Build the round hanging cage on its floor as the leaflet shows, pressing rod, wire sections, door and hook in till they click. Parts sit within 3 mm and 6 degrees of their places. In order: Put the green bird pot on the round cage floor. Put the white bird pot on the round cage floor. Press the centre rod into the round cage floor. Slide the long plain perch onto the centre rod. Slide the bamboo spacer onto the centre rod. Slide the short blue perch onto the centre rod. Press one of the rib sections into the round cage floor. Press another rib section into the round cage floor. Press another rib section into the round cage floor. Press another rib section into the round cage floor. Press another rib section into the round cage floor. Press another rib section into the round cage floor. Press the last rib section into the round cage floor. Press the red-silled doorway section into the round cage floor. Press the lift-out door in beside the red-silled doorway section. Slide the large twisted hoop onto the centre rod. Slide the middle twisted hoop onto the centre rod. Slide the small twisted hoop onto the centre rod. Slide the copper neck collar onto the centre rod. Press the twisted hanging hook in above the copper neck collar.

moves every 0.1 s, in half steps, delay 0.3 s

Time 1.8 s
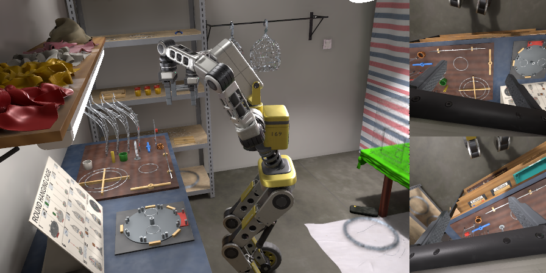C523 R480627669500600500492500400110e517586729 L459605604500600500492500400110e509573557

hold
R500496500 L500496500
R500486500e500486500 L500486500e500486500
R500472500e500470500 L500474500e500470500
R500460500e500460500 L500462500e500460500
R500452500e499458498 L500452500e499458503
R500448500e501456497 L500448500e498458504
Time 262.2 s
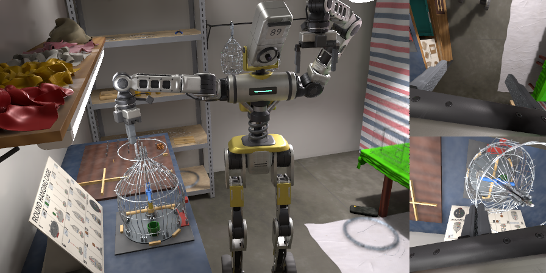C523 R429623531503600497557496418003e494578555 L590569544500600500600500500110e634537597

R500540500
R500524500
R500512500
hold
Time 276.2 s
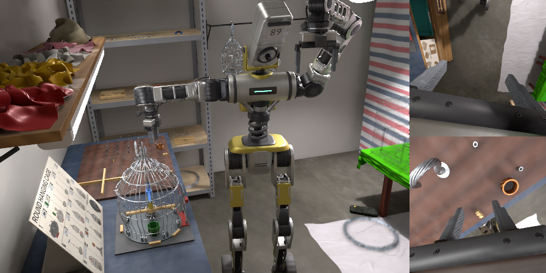C523 R424678669500600499532501595052e432597598 L590569544500600500600500500110e634537597

R505512529500516500500
R502504511
hold
hold
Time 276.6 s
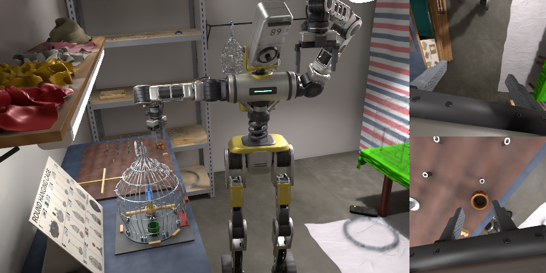C523 R427685685500600499556500583052e427601617 L590569544500600500600500500110e634537597

hold
hold
hold
R502500499
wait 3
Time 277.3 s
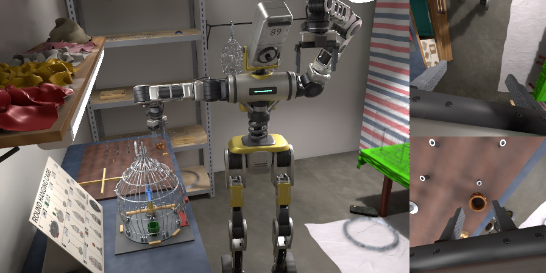C523 R427685685500600500557500582052e427602619 L590569544500600500600500500110e634537597

R499516498
R501532497
R502540499
R500538500
R500526500
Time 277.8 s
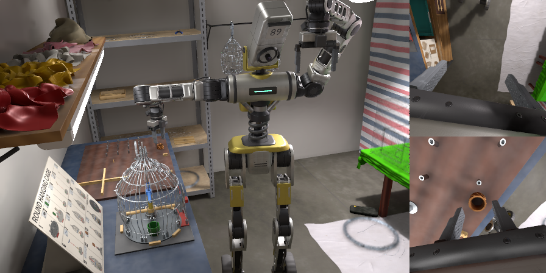C523 R427686685500600500557500582052e426602619 L590569544500600500600500500110e634537597

hold
R501502502
R500502500501500502481
R500502500
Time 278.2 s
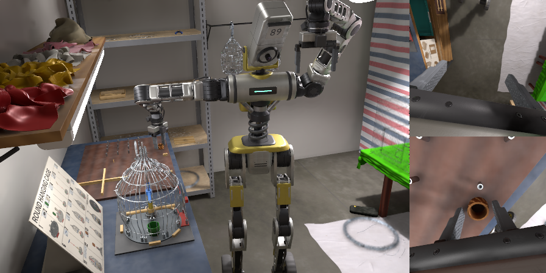C523 R428694685500600500557500582052e426603622 L590569544500600500600500500110e634537597

R500500500500500500500
hold
hold
hold
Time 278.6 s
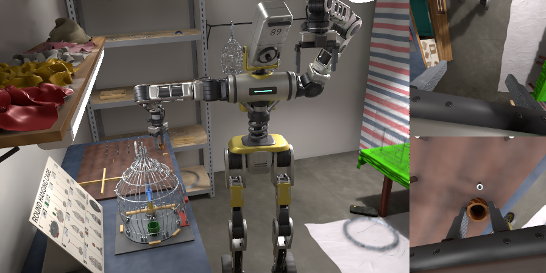C523 R428694685500600500557500582036e426603622 L590569544500600500600500500110e634537597

R501480497
R500458488500496500500
R503446457500482500500
R505444424500468500500
R507444399500460500500
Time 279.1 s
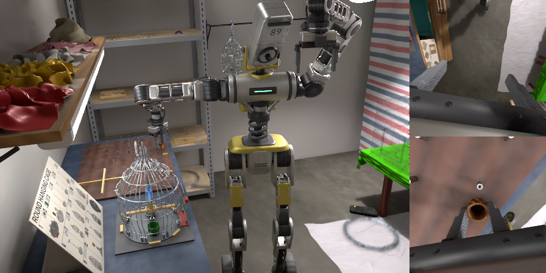C523 R428693684500600500557500582036e426602622 L590569544500600500600500500110e634537597

R508444389500456500500
R509446387499454498500
R509446384499454498500
R509446384499454498500
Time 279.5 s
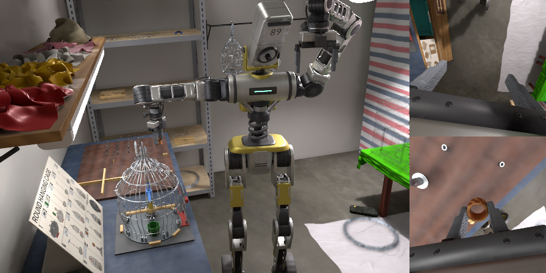C523 R429681670500600500539500592036e430598603 L590569544500600500600500500110e634537597

R509446384499454498500
R508446385497454499500
R508444385498454501500
R508444385500452500500
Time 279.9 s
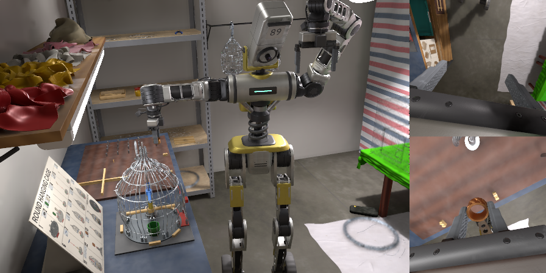C523 R430669645500600501505499600036e445591578 L590569544500600500600500500110e634537597

R508446385500452500500
R508446385499454498500
R508446385499454498500
R508444385498454501500
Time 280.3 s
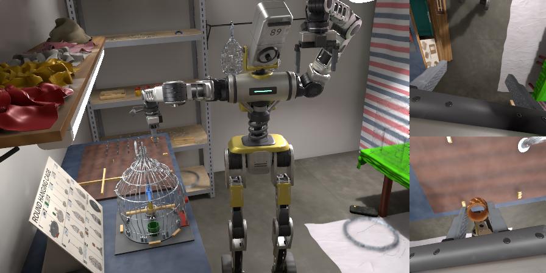C523 R432657620500600501470499595036e470585560 L590569544500600500600500500110e634537597

R508446385498454501500
R508446385499454498500
R508446385499454498500
R508444385500454500500e544480509
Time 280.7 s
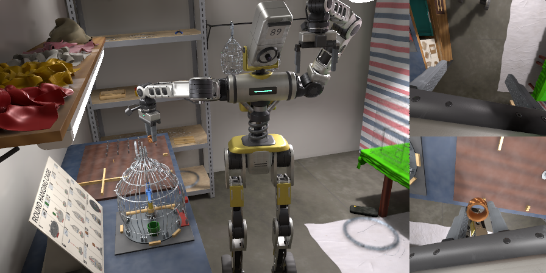C523 R434645595500600500439500579036e494581555 L590569544500600500600500500110e634537597

R509444387500454500500e531478510
R509446387497454499500e517482509
R508446385497454499500e504484507
R508446385500454500500e492482507
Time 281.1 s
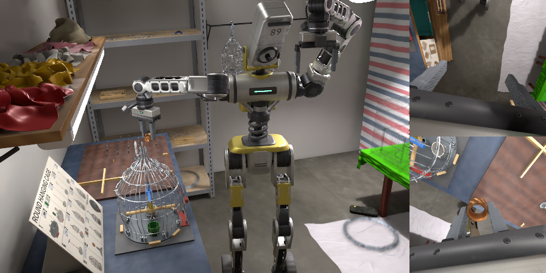C523 R436633569500600501415500553036e507578555 L590569544500600500600500500110e634537597

R508446385500454500500e480482505
R506446386497454499500e465484504
R505448389497456499500e454486504
R507466404497462499500e451492503
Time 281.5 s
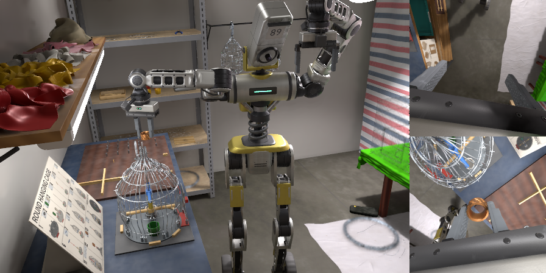C523 R438620544500600501402500520036e508574557 L590569544500600500600500500110e634537597

R505488424497468499500
R501514453497480499500
R499534478
R499528494
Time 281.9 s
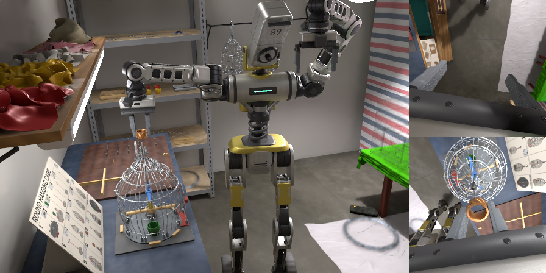C523 R440610521500600501401500488036e500572558 L590569544500600500600500500110e634537597

hold
R498500501500500500500
hold
hold
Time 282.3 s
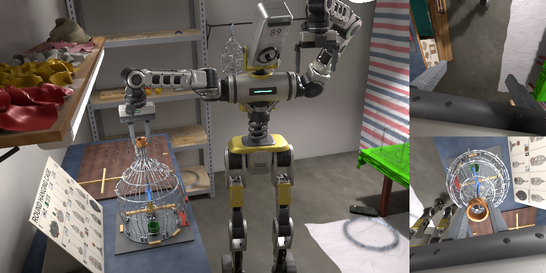C523 R440614514500600500402500479036e497575557 L590569544500600500600500500110e634537597

hold
hold
R501506502
R502512503
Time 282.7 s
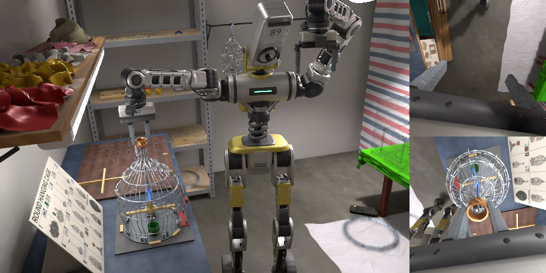C523 R440614514500600500402500479036e496575557 L590569544500600500600500500110e634537597

R503518501
R502524499
R500528500
R500528500
hold
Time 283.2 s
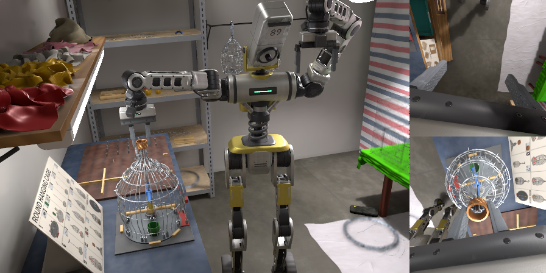C523 R440617515500600500402500479036e498576556 L590569544500600500600500500110e634537597

R500504500
R500500500
hold
R500500500500500500514
